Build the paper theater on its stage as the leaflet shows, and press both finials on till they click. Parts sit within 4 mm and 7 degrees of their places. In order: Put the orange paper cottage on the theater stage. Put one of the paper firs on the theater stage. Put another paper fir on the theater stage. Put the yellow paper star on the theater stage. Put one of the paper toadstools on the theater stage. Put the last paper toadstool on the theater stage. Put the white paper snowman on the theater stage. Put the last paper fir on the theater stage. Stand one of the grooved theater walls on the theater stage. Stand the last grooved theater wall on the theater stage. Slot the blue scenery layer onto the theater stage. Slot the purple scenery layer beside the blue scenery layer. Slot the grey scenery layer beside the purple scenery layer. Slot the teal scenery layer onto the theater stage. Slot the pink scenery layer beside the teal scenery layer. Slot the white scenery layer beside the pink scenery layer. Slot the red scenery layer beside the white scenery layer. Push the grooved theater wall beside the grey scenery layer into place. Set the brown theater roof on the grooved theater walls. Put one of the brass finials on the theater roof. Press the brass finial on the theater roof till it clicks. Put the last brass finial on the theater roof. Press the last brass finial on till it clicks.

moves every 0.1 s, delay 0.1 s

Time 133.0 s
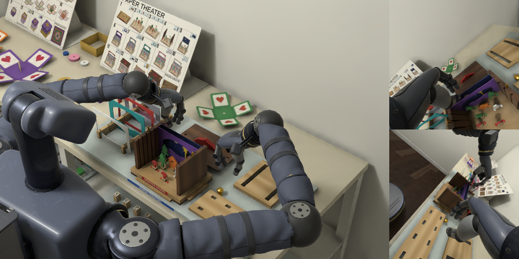C539 R522769544500600500426500567028t515525625i524568626m506568625r490540566l478539559e552724452 L481766595504600506430507429011t514466624i524440625m506440625r490459560l478460554e384741587

L476494545500499499500r500501505e475495501
L476498545500499499500r500500502l500501502
L476500545500499500500r500500502
L476502545500499500500l501500501
L476504545
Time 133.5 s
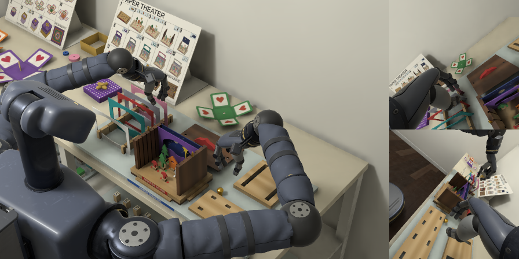C539 R522769544500600500426500567028t515525625i524568626m506568625r490540566l478539559e552724452 L468763620505600506432507427015t515468624i524438625m507438626r490460565l478461559e372739587

L476508544500498499500
L477513542
L480522537
L484530530e495509498
L490534518e496510498
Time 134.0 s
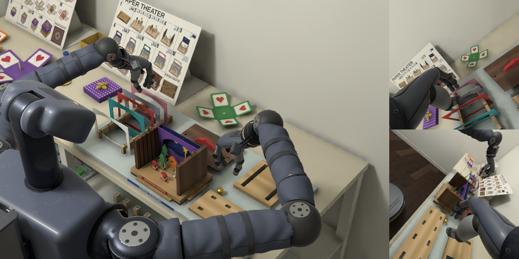C539 R522769544500600500426500567028t515525625i524568626m506568625r490540566l478539559e552724452 L455770643505600505433507426015t515468624i524438625m507438626r490460566l479461559e367742586

L496532507501499500500e497511498
L499525501
L500515500
L500507500
hold
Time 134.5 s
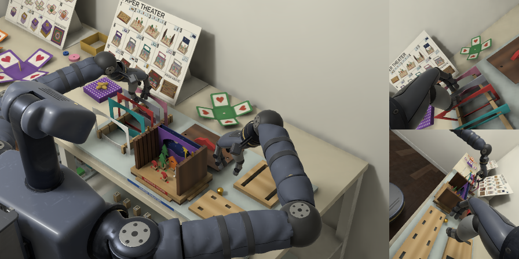C539 R522769544500600500426500567028t515525625i524568626m506568625r490540566l478539559e552725452 L453785648505600506434508426015t515468624i524438625m507438626r490460566l479461559e366747585

hold
L500500500
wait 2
L501498499
L501497499t500496500i500503500m500505500
Lt500495500i500504500
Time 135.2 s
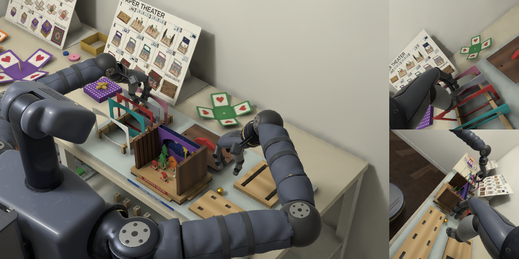C539 R522769544500600500426500567028t515525625i524568626m506568625r490540566l478539559e552725452 L453785648505600506434508426015t515468624i524438625m507438626r490460566l479461559e366747585

L500499500i500504500m500506500
Lt500496500i500504500m500506500
Lt500496500i500504500m500506500
Lt500496500i500504500m500505499
Lt500499500i500505500m500501499
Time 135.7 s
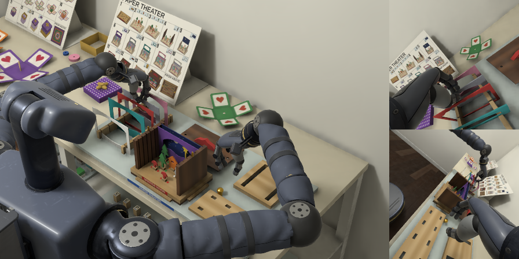C539 R522769544500600500426500567028t515525625i524568626m506568625r490540566l478539559e552725452 L453784648505600506434508426002t515462624i524443625m507446626r490460566l479461559e366747585

Lt500501500i500505500
L500499500t501495499i499501500m499504499
L500498500t501488496i499502498m499506498r500500498l500500498
L500496500t502482493i498504497m499508496r500500497
L500490500i499506497m499508495l501500497
